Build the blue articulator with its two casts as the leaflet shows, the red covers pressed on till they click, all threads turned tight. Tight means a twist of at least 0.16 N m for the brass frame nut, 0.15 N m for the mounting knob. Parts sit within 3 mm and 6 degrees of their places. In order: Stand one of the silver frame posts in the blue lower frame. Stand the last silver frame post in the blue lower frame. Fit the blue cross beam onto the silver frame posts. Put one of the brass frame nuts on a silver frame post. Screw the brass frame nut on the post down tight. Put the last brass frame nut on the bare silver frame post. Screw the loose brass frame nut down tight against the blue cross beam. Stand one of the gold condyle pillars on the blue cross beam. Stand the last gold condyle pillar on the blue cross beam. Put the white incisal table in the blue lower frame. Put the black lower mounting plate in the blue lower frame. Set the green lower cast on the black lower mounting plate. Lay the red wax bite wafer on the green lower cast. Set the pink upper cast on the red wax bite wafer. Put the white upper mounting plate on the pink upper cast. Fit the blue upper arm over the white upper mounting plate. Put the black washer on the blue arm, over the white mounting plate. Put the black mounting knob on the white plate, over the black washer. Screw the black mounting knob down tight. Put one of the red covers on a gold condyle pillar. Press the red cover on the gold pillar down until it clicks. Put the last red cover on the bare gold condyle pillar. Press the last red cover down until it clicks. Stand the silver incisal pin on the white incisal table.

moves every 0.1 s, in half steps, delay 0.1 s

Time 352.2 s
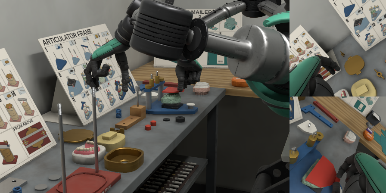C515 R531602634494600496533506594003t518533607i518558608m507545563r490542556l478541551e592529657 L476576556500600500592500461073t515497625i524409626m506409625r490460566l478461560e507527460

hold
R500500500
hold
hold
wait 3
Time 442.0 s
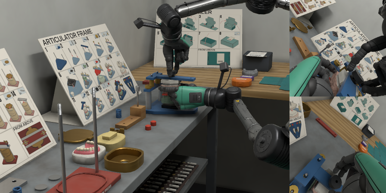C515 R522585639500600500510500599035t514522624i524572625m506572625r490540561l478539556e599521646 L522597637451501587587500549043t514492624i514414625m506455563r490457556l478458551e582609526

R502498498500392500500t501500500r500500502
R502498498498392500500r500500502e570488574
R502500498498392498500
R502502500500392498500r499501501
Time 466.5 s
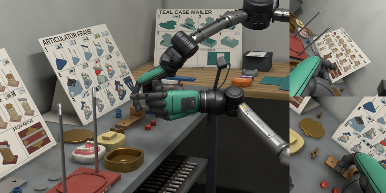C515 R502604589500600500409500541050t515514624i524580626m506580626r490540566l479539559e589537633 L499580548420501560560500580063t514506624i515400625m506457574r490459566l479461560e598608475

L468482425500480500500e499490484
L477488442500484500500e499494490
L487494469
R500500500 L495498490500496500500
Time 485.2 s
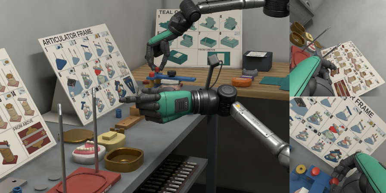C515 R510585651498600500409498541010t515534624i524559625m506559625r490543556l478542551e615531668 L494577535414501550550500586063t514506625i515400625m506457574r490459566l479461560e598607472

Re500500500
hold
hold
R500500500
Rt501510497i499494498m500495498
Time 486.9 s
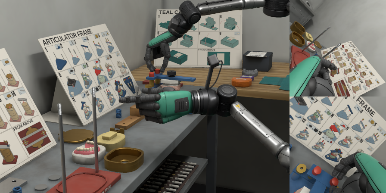C515 R510585651498600500409498541020t515529624i524564625m506564625r490541560l478540555e615531668 L494577535414501550550500586063t514506624i515400625m506457574r490459566l479461560e598607472

R500484500500500498500
R500480500500500496500l500500502
R500484500r500500501
R500492498r500500501
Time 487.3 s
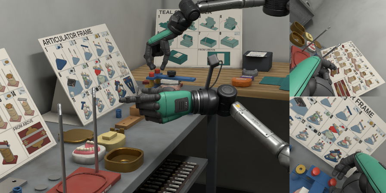C515 R510583651499600500409499541020t515529624i524564625m506564625r490540565l479539559e614530668 L494577535414501550550500586063t514506625i515400625m506457574r490459566l479461560e598607472

hold
hold
R496500500t500501500i500499500m500499500
R494500498t500504500i500496500m500496500
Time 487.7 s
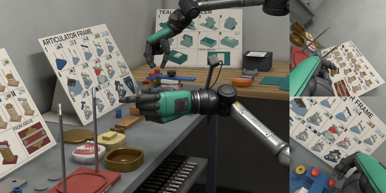C515 R510582650500600500409499541020t515529624i524564625m506564625r490540566l479539560e614530667 L494577535414501550550500586063t514506624i515400625m506457574r490459566l479461560e598607472

hold
R498500500t500504500i500496500m500496500
R500502502t500504500i499496500m500496500
Ri500496500m500496500
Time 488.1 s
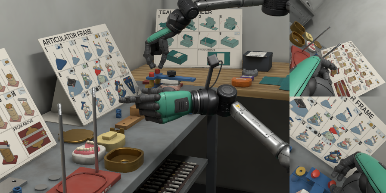C515 R509582650500600500409500541011t515534624i524560625m506560625r490540566l479539560e613530667 L494577535414501550550500586063t514506624i515400625m506457574r490459566l479461560e598607472

R500504500t500504500i500495500m500496500
R500506500t500504500i500495500m500496500
R500508500t500504500i500495500m500496500
R502508500t500504500i500495500m500498500
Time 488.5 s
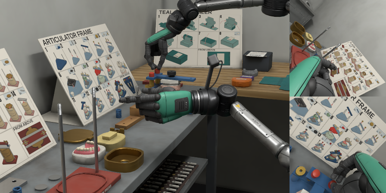C515 R509583650500600500409499541002t515538624i524554625m506555625r490540566l479539560e613530667 L494577535414501550550500586063t514506624i515400625m506457574r490459566l479461560e598607472

R502510500t500505500m500501500
R500512500t500506498i499498499m500497499
R500512500t500507497i499498498m500496498r500500498l500500498
Ri499499499
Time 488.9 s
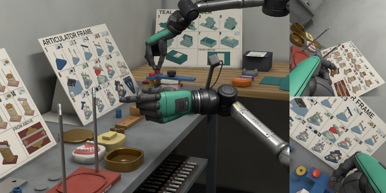C515 R509583650499600500409499541000t515539625i524550625m506556626r490540566l479539560e613530667 L494577535414500550550500586063t514506624i515400625m506457574r490459566l479461560e598607472

Rr500500498l500500498
Rr500501498
R500508500t500506498l501500499
R497494494t500499499i501506501m500502500r499500500l501500500
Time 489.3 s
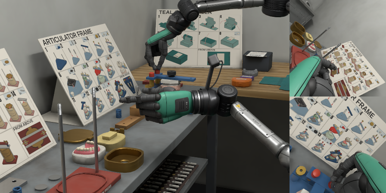C515 R509583650499600500409499541000t515539624i523550625m507556625r490541563l479539557e613530667 L494577535414501550550500586063t514506624i515400625m506457574r490459566l479461560e598607472

R491480483t500487501i502518502m500514501r500500502l500500501
R480472456t500477501i501526501m500520501l500500502e474484474
R470476431t500479501i500519500m500519500r500500502e461480459
R461486414500500500500i499512499
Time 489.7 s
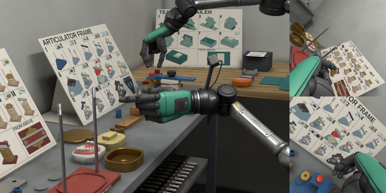C515 R506579642500600500409500541037t515521625i524573626m507573626r490541565l479539559e608528662 L494577535414501550550500586063t514506624i515400625m506457574r490459566l479461560e598607472

R459498414r500499501l500500501
R459504414
R463508417r500500501
R468508429e461504442
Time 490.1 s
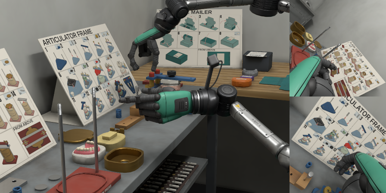C515 R497580624500600500409500541046t515516625i524578625m507578625r490540566l478539560e598529650 L494577535414501550550500586063t514506624i515400625m506457574r490459566l479461560e598607472

R476506448e470502453
R486504471e488498475
Re495500492
hold
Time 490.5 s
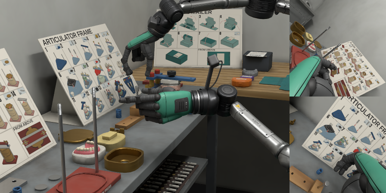C515 R494581617500600500409500541046t515516625i524578625m507578625r490540566l478539560e594529643 L494577535414501550550500586063t514506624i515400625m506457574r490459566l479461560e598607472

hold
hold
hold
hold
R498518502498502498500t500506500i500495500m500495500
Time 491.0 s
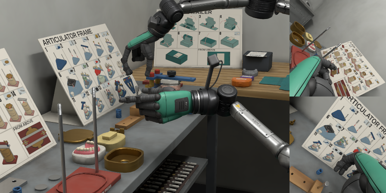C515 R494581617500600500409500541046t515516625i524578625m507578625r490540566l478539560e594529643 L494577535414501550550500586063t514506625i515400625m506457574r490459566l479461560e598607472

R498538502496502498500
R498552500i500495500m500495500
R500552500t500505500i500495500m500495500
R500540498t500505500i500495500m500495500
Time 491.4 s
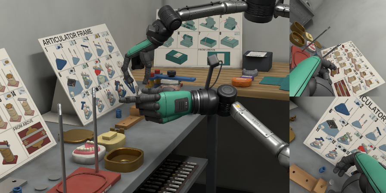C515 R494590617501600499409502542034t515522625i524572625m507572625r490540566l478539560e593533643 L494577535414501550550500586063t514506624i515400625m506457574r490459566l479461560e598607472

R500524500t500505500i500495500m500495500
R500510500t500505500i500495500m500495500
Rt500505500i500495500m500495500
Rt500505500i500495500m500495500
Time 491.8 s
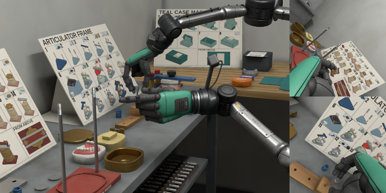C515 R494593617501600499409501542022t515528625i524565625m507565625r490540566l478539560e593535643 L494577535414501550550500586063t514506624i515400625m506457574r490459566l479461560e598607472

Rt500505500i500495500m500495500
Rt500505500i500495500m500495500
Rt500505500i500495500m500495500
Rm500498500
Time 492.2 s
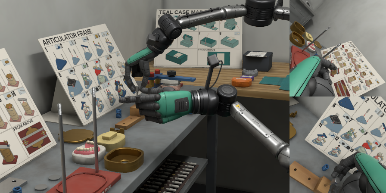C515 R494593617501600499409501542010t516534625i524559626m507559625r490540566l478539560e593535643 L494577535414501550550500586063t514506624i515400625m506457574r490459566l479461560e598607472

Rt500505498i499497499m499498499r500500499l501500499
Rt500509497i499496498m499496498r500500497l501500497
Rt501512496i499495498m499495498
Rt501510497m500495498r500500497
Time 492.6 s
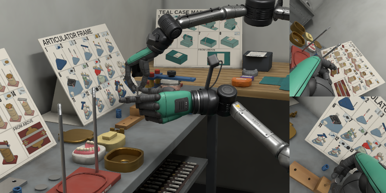C515 R494593617501600499409501542006t515536624i524558625m506558625r490540564l479539558e593535643 L494577535414501550550500586063t514506624i515400625m506457574r490459566l479461560e598607472

Rt501510497i499495498r500500497l501500497
Ri499494498
Rr500500497
R500492500r500500497l500500498
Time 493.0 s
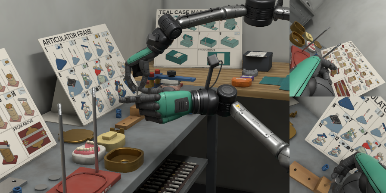C515 R494593617501600499409501542006t515537624i524558625m506558625r490540561l479539555e593535643 L494577535414501550550500586063t514506624i515400625m506457574r490459566l479461560e598607472

R500474500
R500456500r500501497l500500498
R502444500e506474499
R506444501e506470499
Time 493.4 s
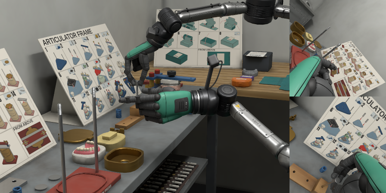C515 R494586617501600499409501542006t515537624i524557625m506558625r490541558l479539553e594532643 L494577535414501550550500586063t514506624i515400625m506457574r490459566l479461560e598607472

R518452504r499501499l500501499
R535462511
R555458519
R570450524r500502499l500501499
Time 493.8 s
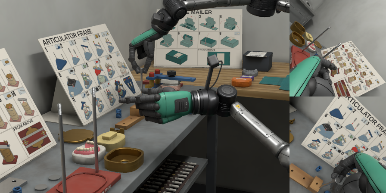C515 R500577619501600499409501542006t515537624i524557625m506558625r490541557l478540552e599526649 L493577535414501550550500586063t514506624i515400625m506457574r490459566l479461560e598607472

R580444525
R582442525500500500500e564462554
R582444525
R584448525502500498500
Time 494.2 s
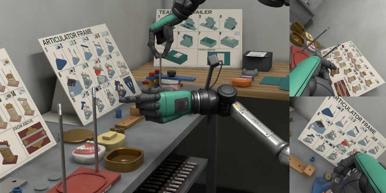C515 R517565625499600499409500542006t515537624i524557625m506558625r490543556l478541551e612519661 L494577535414501550550500586063t514506624i515400625m506457574r490459566l479461560e598606472

R588460525
R586470527
R576486524
R561496517500500500500
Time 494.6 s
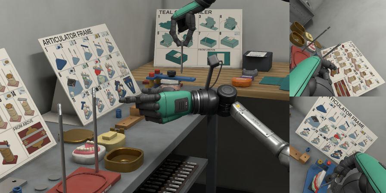C515 R534559630500600500409500541006t515537624i524557625m506558625r490543556l478541551e625518671 L494577535414501551551500586063t514506624i515400625m506457574r490459566l479461560e598606472

R533502509
hold
R500500500
hold
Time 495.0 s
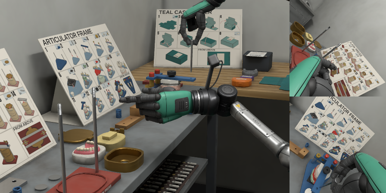C515 R538559631499600500409500541006t515537624i524557625m506558625r490543556l478541551e629519673 L494577535414501550550500586063t514506624i515400625m506457574r490459566l479461560e598606472

R502500500500500498500
hold
R500498500
hold
hold
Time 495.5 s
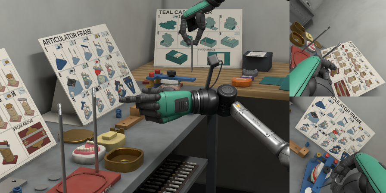C515 R538559631500600500409500541006t515537624i524557625m506558625r490543556l478541551e629519673 L494577535414501550550500586063t514506624i515400625m506457574r490459566l479461560e598606472

hold
R500504502498500500500
R498508502e502500500
R498512502496500498500e502500500
R498512502496500498500
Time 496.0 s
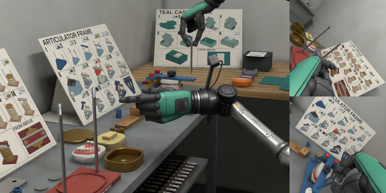C515 R538561631501600498409502541006t515537624i524557625m506558625r490543556l478541551e629519673 L494577535414501550550500586063t514506624i515400625m506457574r490459566l479461560e598607472

R498510502
R500510500
R502506500
hold
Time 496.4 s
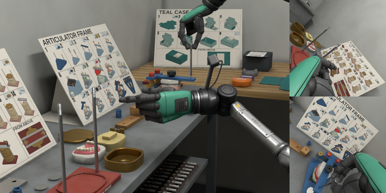C515 R538563632501600497409502541006t515537624i524557625m506558625r490543556l478541551e629520673 L494577535414501550550500586063t514506624i515400625m506457574r490459566l479461560e598607472

R500500500
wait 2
R500500498
R500502498
R500504500
